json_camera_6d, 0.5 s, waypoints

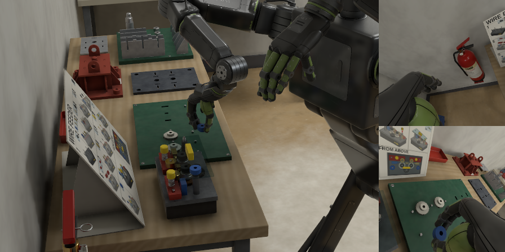R 34 0 1700, 5 88 48, -69 -32 65, 20, tips 15 29 124, 24 63 125, 6 64 126, -10 42 58, -21 41 53. L 189 -81 1166, 4 88 47, 85 -28 45, 96, tips 15 12 123, 21 -106 124, 4 -106 125, -13 -107 122, -28 -104 102. Base. Camera 1766, -4 -88 -47
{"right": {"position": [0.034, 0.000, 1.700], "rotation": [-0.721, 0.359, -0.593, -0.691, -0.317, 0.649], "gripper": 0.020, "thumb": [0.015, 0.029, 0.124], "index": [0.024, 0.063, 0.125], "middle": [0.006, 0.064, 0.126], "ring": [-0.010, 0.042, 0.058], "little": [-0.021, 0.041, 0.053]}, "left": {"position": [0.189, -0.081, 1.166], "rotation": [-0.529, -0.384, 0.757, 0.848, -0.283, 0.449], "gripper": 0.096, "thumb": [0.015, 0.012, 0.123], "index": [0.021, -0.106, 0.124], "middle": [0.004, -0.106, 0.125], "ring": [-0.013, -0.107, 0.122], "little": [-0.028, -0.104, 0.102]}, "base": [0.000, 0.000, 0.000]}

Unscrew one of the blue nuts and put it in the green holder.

{"right": {"position": [0.046, 0.058, 1.740], "rotation": [-0.726, 0.361, -0.585, -0.686, -0.319, 0.654], "gripper": 0.005, "thumb": [0.016, 0.039, 0.122], "index": [0.023, 0.059, 0.125], "middle": [0.006, 0.059, 0.124], "ring": [-0.010, 0.042, 0.058], "little": [-0.021, 0.041, 0.053]}, "left": {"position": [0.188, -0.082, 1.167], "rotation": [-0.528, -0.383, 0.757, 0.848, -0.282, 0.449], "gripper": 0.096, "thumb": [0.015, 0.012, 0.123], "index": [0.021, -0.106, 0.124], "middle": [0.004, -0.106, 0.125], "ring": [-0.013, -0.107, 0.122], "little": [-0.028, -0.104, 0.102]}, "base": [0.000, 0.000, 0.000]}
